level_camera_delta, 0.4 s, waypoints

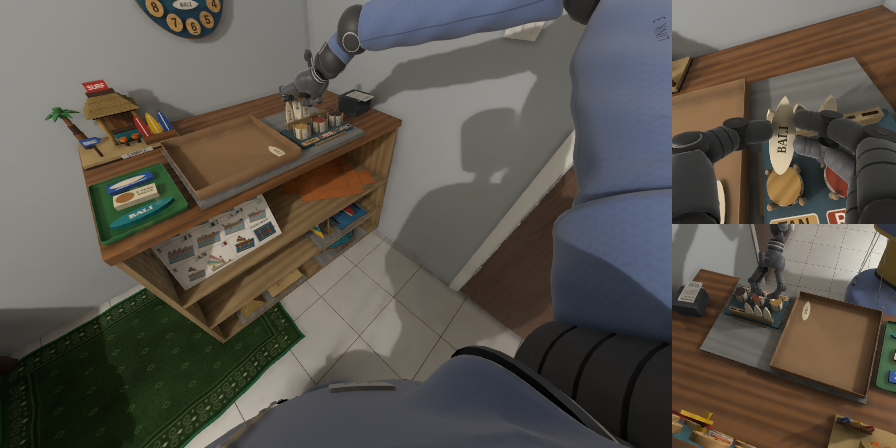R -147 309 893, -53 60 60, 83 24 50, 20, tips 0 -23 159, 15 18 160, -15 21 160. Base. Camera 456, 0 74 67, 100 0 0

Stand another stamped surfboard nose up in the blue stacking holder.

R560493572517502520485t500514492i500491495m500489495 B500500500
